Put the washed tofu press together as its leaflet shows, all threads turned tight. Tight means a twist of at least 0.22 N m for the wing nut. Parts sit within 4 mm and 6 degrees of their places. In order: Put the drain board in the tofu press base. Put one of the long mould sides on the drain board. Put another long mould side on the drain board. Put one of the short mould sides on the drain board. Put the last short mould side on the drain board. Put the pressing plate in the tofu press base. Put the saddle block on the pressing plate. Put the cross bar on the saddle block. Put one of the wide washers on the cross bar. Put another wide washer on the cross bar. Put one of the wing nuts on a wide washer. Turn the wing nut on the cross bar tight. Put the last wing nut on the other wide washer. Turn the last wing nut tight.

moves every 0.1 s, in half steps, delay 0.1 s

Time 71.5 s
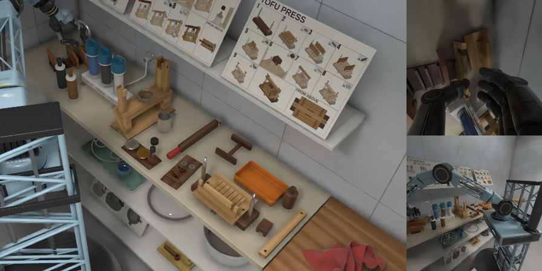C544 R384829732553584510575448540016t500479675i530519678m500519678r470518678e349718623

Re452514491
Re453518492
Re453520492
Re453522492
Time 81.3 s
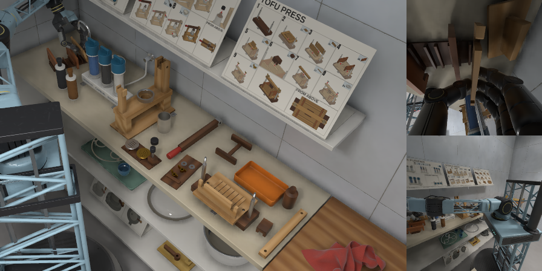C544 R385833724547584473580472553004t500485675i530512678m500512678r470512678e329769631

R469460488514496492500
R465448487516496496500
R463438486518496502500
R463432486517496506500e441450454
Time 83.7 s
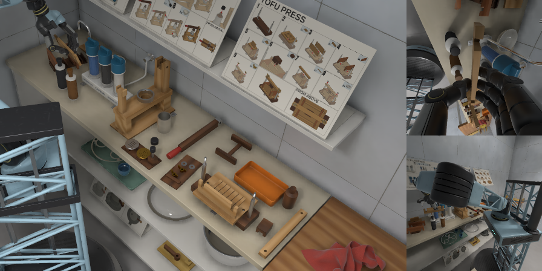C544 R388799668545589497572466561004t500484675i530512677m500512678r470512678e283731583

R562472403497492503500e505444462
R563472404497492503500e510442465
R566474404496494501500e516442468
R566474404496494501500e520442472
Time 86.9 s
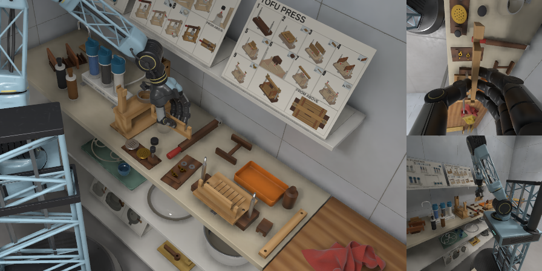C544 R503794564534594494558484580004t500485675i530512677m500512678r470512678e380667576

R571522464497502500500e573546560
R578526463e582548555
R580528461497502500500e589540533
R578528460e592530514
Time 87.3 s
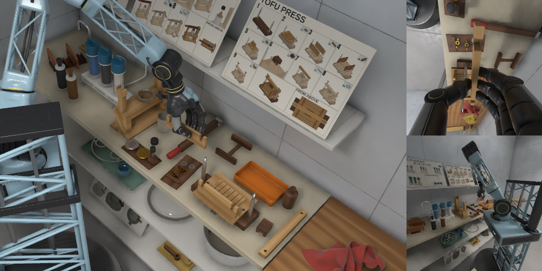C544 R518799557534594492559486579004t500485675i530512677m500512678r470512678e395676587

R580530458497502500500e593530504
R582536456497504500500e598536502
R585540453497504500500e600542500
R585544450499504501500e603546497
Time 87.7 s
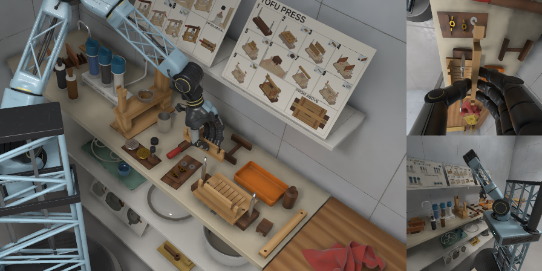C544 R535806548532594489561488578004t500485675i530512677m500512678r470512678e415683590

R584548448499504501500e603550494
R584554446497504500500
R581558446497504500500i500490496
R578562446497504500500
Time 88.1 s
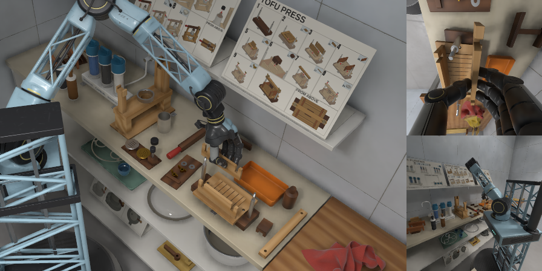C544 R552817538530594486564491577004t500485675i530512677m500512678r470512678e436694590

R565558455499504499500
R546548466499504499500e557546489
R524530482e533530496
R509514494
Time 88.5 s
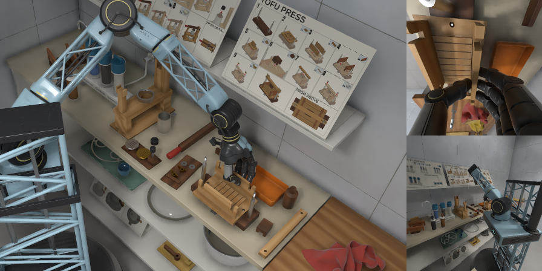C544 R563828529529594484566493575004t500485675i530512678m500512678r470512678e453705586

hold
hold
hold
hold
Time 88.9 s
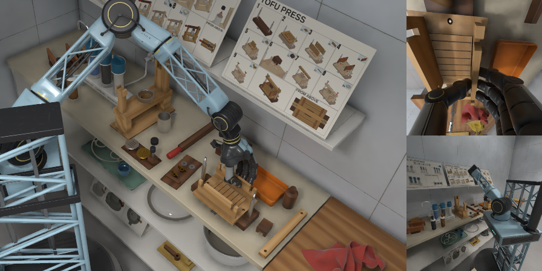C544 R564829529529594484566492575004t500485675i530512678m500512678r470512678e454707586

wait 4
R500504500501500499500
R500508500503500497500
R500512500
R499512501501502499500
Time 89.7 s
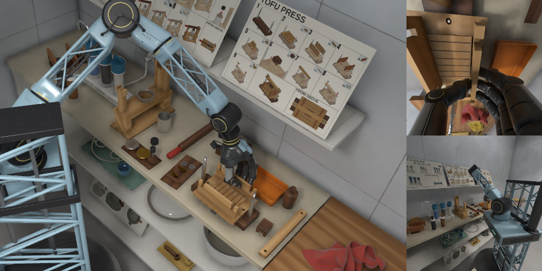C544 R564830529531594485566490574004t500485675i530512678m500512678r470512678e454706585

R499516501
R497514500
R499510499
hold
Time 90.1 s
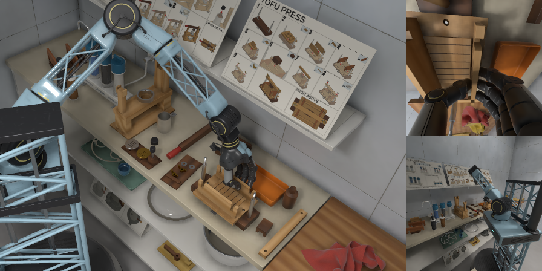C544 R564833529531594485567490574004t500485675i530512678m500512678r470512678e455707585

R500502500
hold
hold
R500500500
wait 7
Rt500514494i500492497m500492497r500493497
Rt500504498i500498499m500498499r500498499
Rt500499500i500501500m500501500r500501500
hold
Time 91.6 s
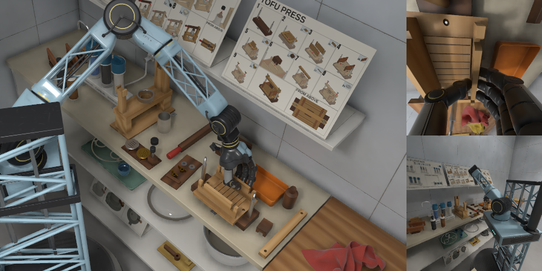C544 R564833529531594485567490574006t500484675i530513678m500513678r470513678e455707585

Rt500499500i500501500m500501500r500501500
Rt500499500
Rt500497500i500503500m500503500r500503500
Rt500492500i500508500m500508500r500509500
Rt500491500r500508500
Rt500495500
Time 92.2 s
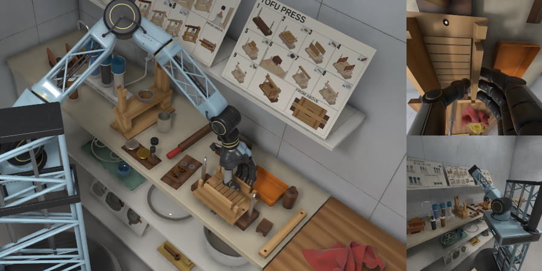C544 R564833529531594485567490574016t500479675i530518678m500518678r470519678e455707585

hold
hold
R500496500
R500482500
R500468500
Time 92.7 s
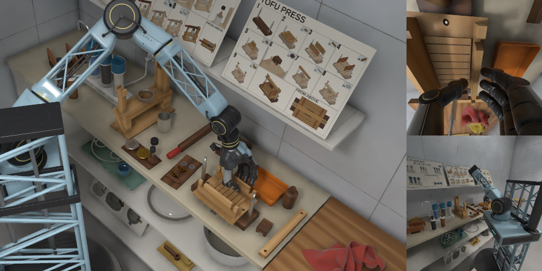C544 R564832529531594485567490574023t500475676i530522678m500522678r470523678e455707585

R499460499
R499462501
R500476500
R500490500
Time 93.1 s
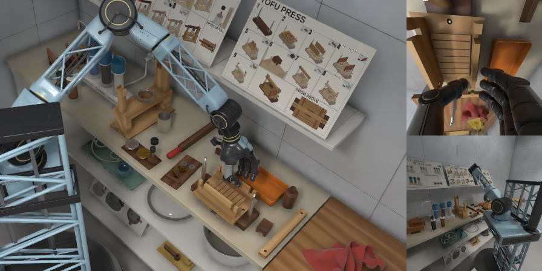C544 R564825529531594485567490574024t500475676i530522678m500522678r470523678e453704585

hold
hold
R500498500
R501488504
R501480510
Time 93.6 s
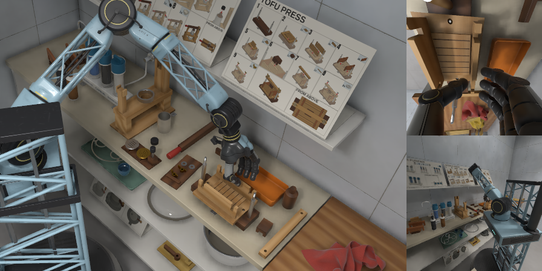C544 R564824529531594485567490574024t500475676i530522678m500522678r470523678e452703585

R505480520
R508488526
R508496520e497510514
R503498509e500508508
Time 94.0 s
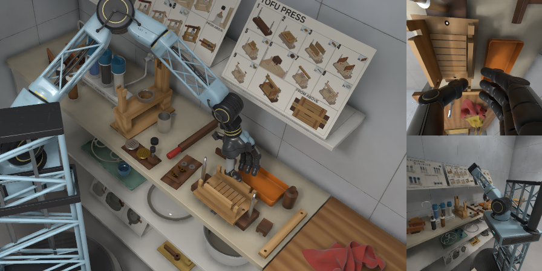C544 R565821532531594485567490574024t500475676i530522678m500522678r470523678e451703586

Re500504503
hold
hold
Rt500497502i500506502m500504501r500505502
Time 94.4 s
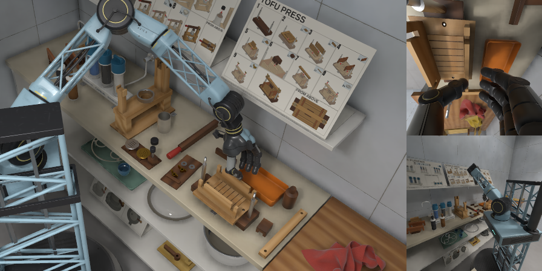C544 R566821534531594485567490574024t500475676i530522678m500522678r470523678e451704587

Rt500482506i500522505m500520505r500523504
Rt500456507i500558503m500543506r500558503
Rt500440500i500581488m500553501r500581488
Rt500448495i500572480m500550495r500572480
Ri500543481r500543481
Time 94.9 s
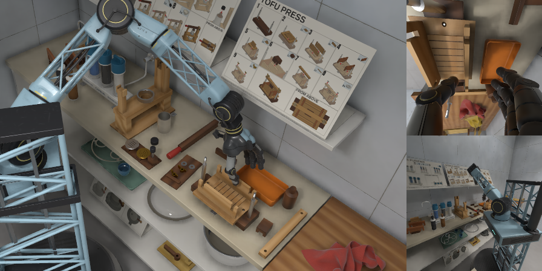C544 R566821534531594485567490574094t500441683i530573683m500559685r470573683e451704587

Rt500484495i500518489
Rt500492497i500513490r500513489
Rt500496498i500510492m500502499
R490496507500498500500t500498499
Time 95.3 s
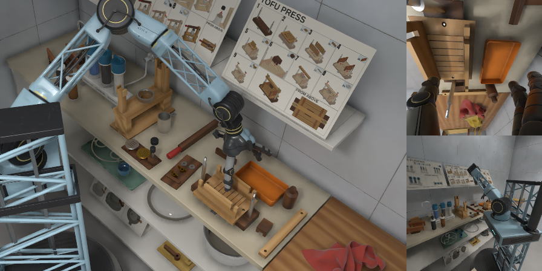C544 R566821534531594485567490574152t500409677i530617663m500589679r470617663e450704587

R472490520501496501500i500504497r500504497
R444482538501492501500r500501500
R422474552501488501500r500501500
R409472561501486504500e414446515
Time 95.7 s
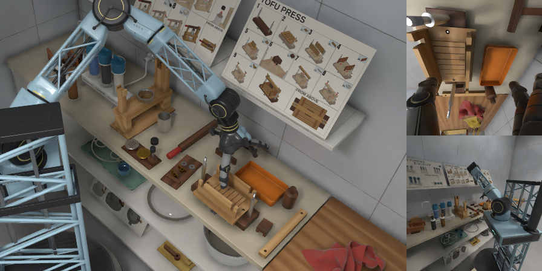C544 R561819537531594486564490576152t500407676i530625657m500590678r470625656e445700588

R405472563501488504500e409450516
R405474563501488504500e408454512
R403474561501486504500
R402476563501486504500
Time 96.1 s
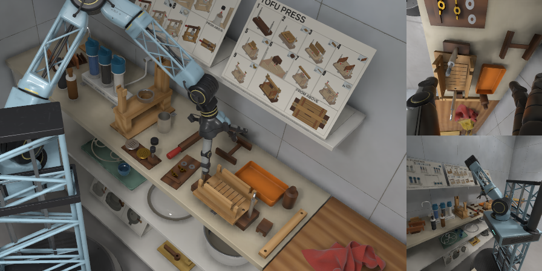C544 R542814550531595490557490581152t500407676i530625657m500590678r470625656e427688590

R402478563500488506500
R402478563500488506500e405464498
R402478563501486504500e404466493
R403480561501486504500e407466485
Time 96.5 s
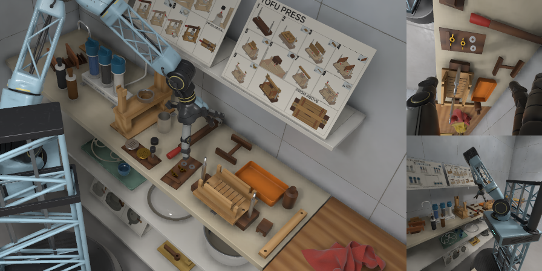C544 R522809562529595494550490586152t500407676i530625657m500591678r470625657e408679588

R405482560501488504500e417456458
R406482559500488506500e430446431
R403482558500488506500e439442412
R402482560501486504500e447446406
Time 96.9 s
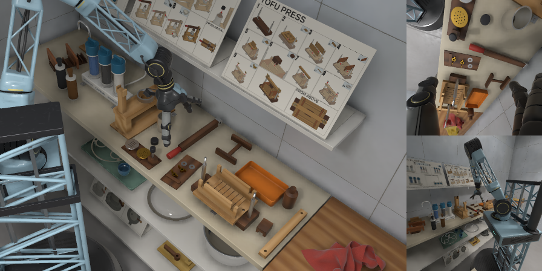C544 R503805574528596497541490590152t500407676i530625657m500591678r470625657e390670580

R402482563501486504500e454452405
R402484563501486504500e466458405
R400486561500488506500e477464405
R400486561503488506500e490470407
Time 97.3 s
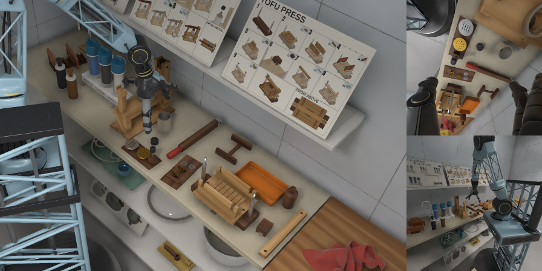C544 R483802587526597501533491594152t500407676i530625657m500591678r470625657e380660561

R400486561503486506500e499474411
R402488563501486504500e499482428
R402488563501486504500e495490449
R402492563500486506500e490494465
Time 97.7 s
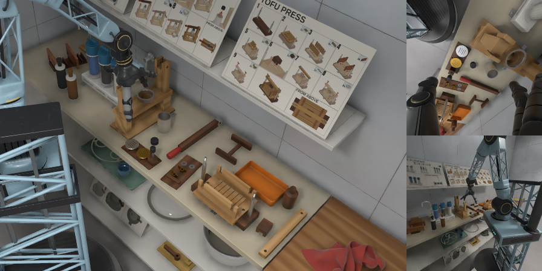C544 R463799599523597504524490597152t500407676i530625657m500591678r470625657e378655544

R400492561500486506500e490496476
R402496563501486504500e487498487
R400496564501486504500
R400498564500486506500
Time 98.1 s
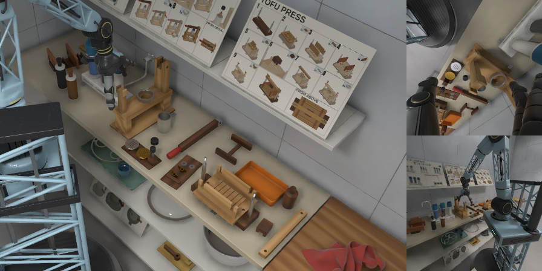C544 R443797612521598506515491598152t500407676i530625657m500591678r470625657e376654538

R403500564500486506500
R403504567501486507500
R403508567500486506500
R405510568500488506500
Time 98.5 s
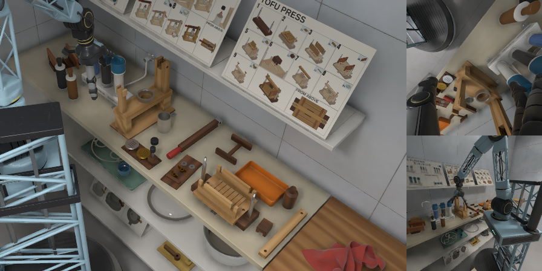C544 R423797625517598508506491599152t500407676i530625657m500591678r470625657e371654541

R406512570500488506500
R406514570500488506500
R406516570500490506500
R409518573500490506500
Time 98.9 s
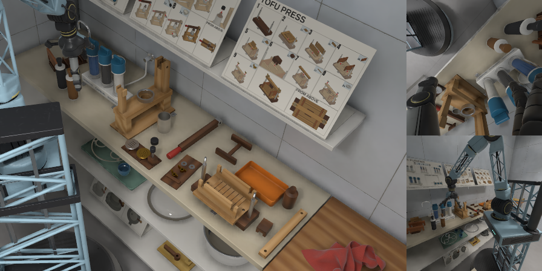C544 R403800638514599508497492600152t500407676i530625657m500591678r470625657e363657550

R412522573500490506500e453528555
R413524574500492506500e451532559
R412528576500492506500e453534560
R416530577500492506500
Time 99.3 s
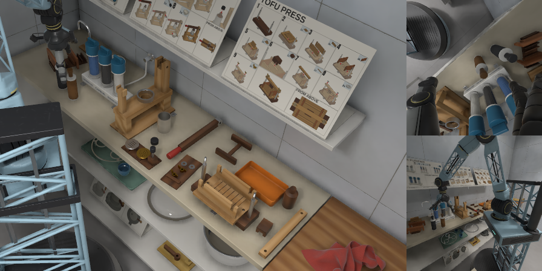C544 R385804653511599508491493599152t500407676i530625657m500591678r470625657e353663561

R420532578499490504500
R424534583499490504500
R427538586499488507500
R434542587499486507500
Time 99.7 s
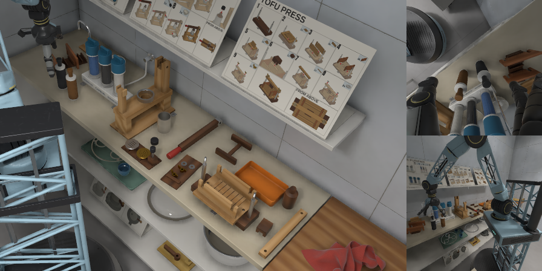C544 R368810669508599506485495599152t500407676i530625657m500591678r470625657e344671574

R441544591497482506500
R448546593497478506500e484566580
R458550597497474506500
R472554600497470506500
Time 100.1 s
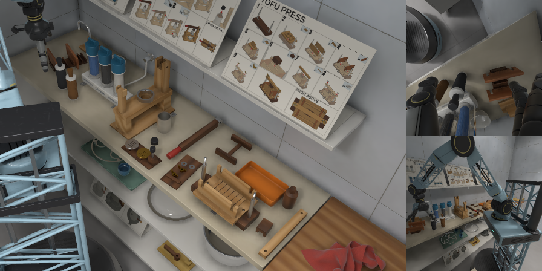C544 R355818686504600504473497596152t500407676i530625657m500591678r470625657e339683590

R485556602497466506500
R498554589499468504500
R508546565500476506500
R511532540501484504500
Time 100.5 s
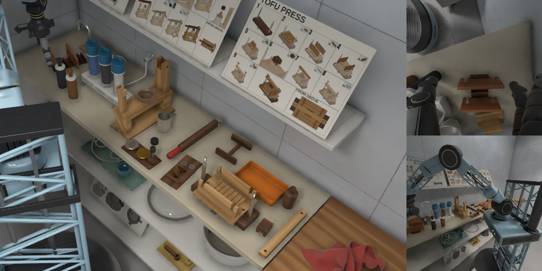C544 R350829706501600501453500588152t500407676i530625657m500591678r470625657e341699607

R510516518
hold
hold
hold
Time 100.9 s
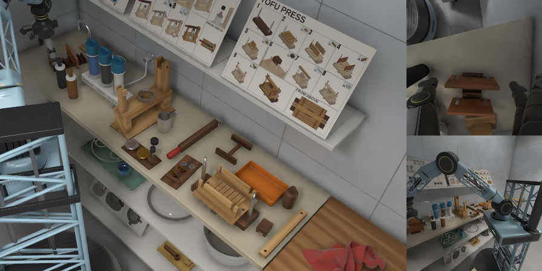C544 R351834711499600501447499585152t500407676i530625657m500591678r470625657e344704612

hold
hold
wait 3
R508512503
R517526506
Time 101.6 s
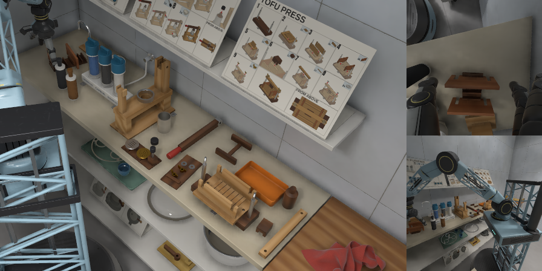C544 R351834711499600502447498585152t500407676i530625657m500591678r470625657e344704612

R520534509
R517532509
R511526506
R508522506
